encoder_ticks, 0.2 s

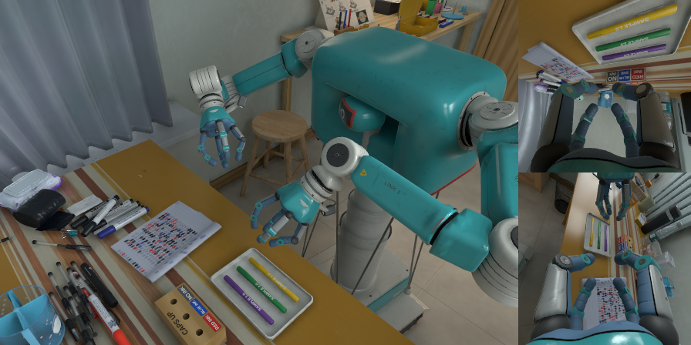R joints 46 44 -22 116 84 -66 76, 468 -87 185, 23 83 -51, 96 -29 -2, 42, tips 0 -27 123, 27 0 123, 0 27 123, -27 0 123. L joints 74 55 -62 126 48 -76 32, 500 120 141, 63 -25 -74, -35 76 -55, 34, tips 0 24 123, 23 0 123, 0 -23 123, -23 0 123. Torso joints 325. Base. Camera 787 529 680, -44 -66 -61, -83 55 0
2568,2544,1794,3373,3005,1297,2918,42,0,-27,123,27,0,123,0,27,123,-27,0,123,2889,2669,1348,3484,2595,1178,2412,34,0,24,123,23,0,123,0,-23,123,-23,0,123,325,0,0,2048

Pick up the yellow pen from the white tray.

2652,2504,1735,3321,2968,1265,2955,42,0,-27,123,28,0,124,0,28,124,-28,0,124,2944,2586,1333,3374,2725,1027,2501,34,0,23,122,24,0,123,0,-24,123,-24,0,123,325,0,0,2048
